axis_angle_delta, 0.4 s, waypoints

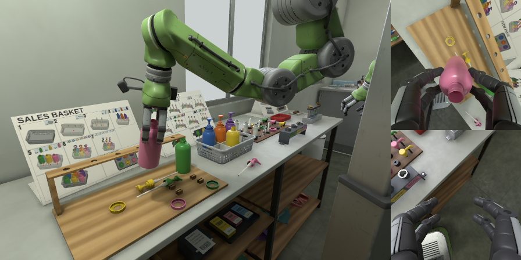R 434 -458 1021, 45 -12 -88, -26 -97 0, 64, tips 19 -40 146, 18 40 146, -18 40 146, -18 -40 146. L 120 579 1090, 21 15 -97, 98 -4 20, 43, tips 19 30 146, 18 -30 146, -18 -30 146, -18 30 146. Base. Camera -435 588 1276, 93 -22 -31, -23 -97 0

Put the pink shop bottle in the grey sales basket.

right position: 0.0 0.0 0.0; rotation: 0.45 0.78 0.43 0.1; gripper: 6.5; thumb: 0.0 0.0 0.0; index: 0.0 0.0 0.0; middle: 0.0 0.1 0.0; ring: 0.0 -0.1 0.0
left position: 6.5 1.8 6.6; rotation: 0.56 -0.80 -0.21 8.7; gripper: 2.9; thumb: 0.0 -1.5 -0.4; index: 0.0 2.1 -0.6; middle: 0.0 2.2 -0.6; ring: 0.0 -2.2 -0.6
base: 0.0 0.0 0.0
